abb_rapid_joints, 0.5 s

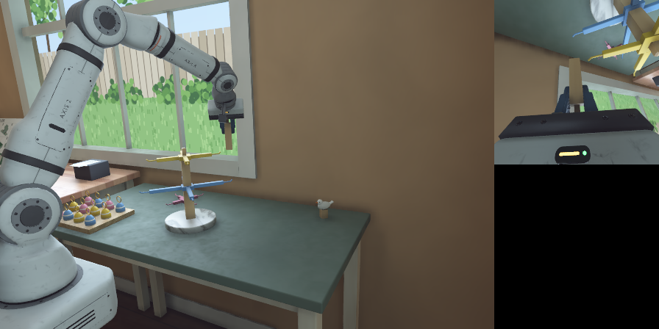R joints 14 25 90 41 42 -70, 721 -60 321, 55 32 -77, -51 86 0, 21. Torso joints 415. Camera -278 -691 487, 84 48 -24, 48 -88 -5
MoveAbsJ [13.7,24.6,90.1,41.4,42.2,-69.9], vmax, fine, tool0;
g_MoveTo 21.2;
Set_torso [415.2];

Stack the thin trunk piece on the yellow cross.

MoveAbsJ [6.9,13.2,99.5,41.2,46.4,-71.6], vmax, fine, tool0;
g_MoveTo 13.4;
